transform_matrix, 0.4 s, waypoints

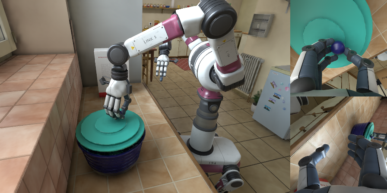R 359 -22 200, 11 73 -67, 10 66 74, 47, tips 0 -33 145, 23 31 147, 0 31 147, -23 31 147. L 548 411 202, 4 6 -100, -55 -83 -7, 26, tips 0 20 144, 23 -19 146, 0 -23 147, -23 -7 142. Camera 441 964 567, 1 -89 -46, -100 -3 2
right matrix: -0.988 0.102 0.114 0.359 0.153 0.661 0.734 -0.022 0.000 0.743 -0.669 0.200; gripper: 0.047; thumb: 0.000 -0.033 0.145; index: 0.023 0.031 0.147; middle: 0.000 0.031 0.147; ring: -0.023 0.031 0.147
left matrix: 0.832 -0.554 0.038 0.548 -0.555 -0.830 0.056 0.411 0.000 -0.068 -0.998 0.202; gripper: 0.026; thumb: 0.000 0.020 0.144; index: 0.023 -0.019 0.146; middle: 0.000 -0.023 0.147; ring: -0.023 -0.007 0.142

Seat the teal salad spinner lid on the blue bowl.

right matrix: -0.988 0.102 0.114 0.358 0.153 0.661 0.734 -0.022 -0.001 0.743 -0.669 0.200; gripper: 0.046; middle: 0.000 0.031 0.146; ring: -0.023 0.032 0.146
left matrix: 0.834 -0.551 0.034 0.548 -0.552 -0.832 0.057 0.411 -0.003 -0.066 -0.998 0.192; gripper: 0.011; thumb: 0.000 0.001 0.136; index: 0.023 -0.004 0.141; middle: 0.000 -0.002 0.139
